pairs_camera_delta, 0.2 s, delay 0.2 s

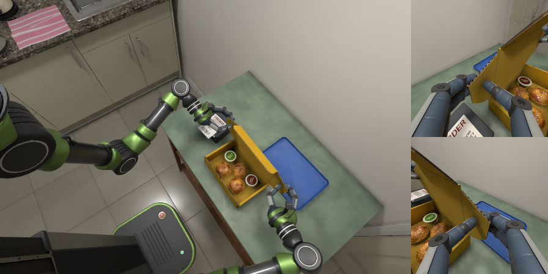R 278 186 781, 27 -64 72, 96 14 -24, 7, tips 0 -13 145, 12 8 147, -12 14 147. L 99 -62 895, 92 25 31, -17 95 -27, 11, tips 0 15 146, 12 -12 147, -12 -14 147. Base. Camera 1830, 1 -43 -90

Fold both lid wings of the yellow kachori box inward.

R: position x=-13 y=+2 z=-1 rotation rx=+1.5 ry=+1.7 rz=+8.4 grip=-7 thumb thumb_x=+0 thumb_y=+13 thumb_z=-5 index index_x=+0 index_y=-8 index_z=-4 middle middle_x=+0 middle_y=-13 middle_z=-4 | L: position x=-8 y=+11 z=-5 rotation rx=-2.3 ry=-3.4 rz=-7.7 grip=-7 thumb thumb_x=+0 thumb_y=-4 thumb_z=+0 index index_x=+0 index_y=+4 index_z=+0 middle middle_x=+0 middle_y=+2 middle_z=-1 | base forward=+0 left=+0 turn_left=+0.0
